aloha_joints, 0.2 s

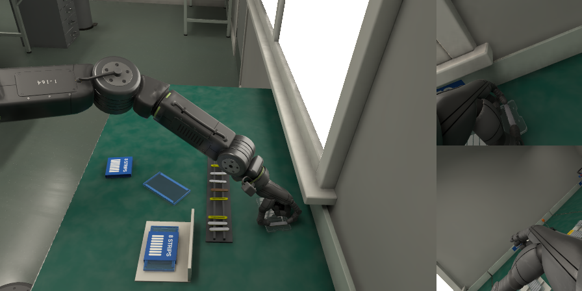R joints 46 43 -32 121 82 -37 74, 486 -30 322, -15 98 -10, 98 16 8, 81, tips 13 -10 103, 18 89 104, 3 90 105, -11 90 102, -24 88 86. L joints 68 87 -99 56 99 -22 42, 419 748 6, 31 -15 -94, -44 -90 0, 25, tips 13 -14 90, 13 -66 92, 5 -36 58, -8 -35 51, -18 -33 47. Torso joints 649. Base. Camera 740 303 630, -63 49 -61, 58 81 5
[1.180, 1.526, -1.724, 0.986, 1.735, -0.391, 0.734, 0.31, 0.013, -0.014, 0.090, 0.013, -0.066, 0.092, 0.005, -0.036, 0.058, -0.008, -0.035, 0.051, -0.018, -0.033, 0.047, 0.795, 0.743, -0.551, 2.105, 1.434, -0.650, 1.293, 1.00, 0.013, -0.010, 0.103, 0.018, 0.089, 0.104, 0.003, 0.090, 0.105, -0.011, 0.090, 0.102, -0.024, 0.088, 0.086, 0.649, 0.000, 0.000, 0.000]

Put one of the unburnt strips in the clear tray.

[1.180, 1.526, -1.724, 0.986, 1.735, -0.391, 0.734, 0.36, 0.013, -0.011, 0.091, 0.013, -0.069, 0.092, 0.005, -0.036, 0.059, -0.008, -0.035, 0.052, -0.018, -0.033, 0.047, 0.795, 0.743, -0.551, 2.105, 1.434, -0.650, 1.293, 1.00, 0.013, -0.010, 0.103, 0.018, 0.089, 0.104, 0.003, 0.090, 0.105, -0.011, 0.090, 0.102, -0.024, 0.088, 0.086, 0.649, 0.000, 0.000, 0.000]
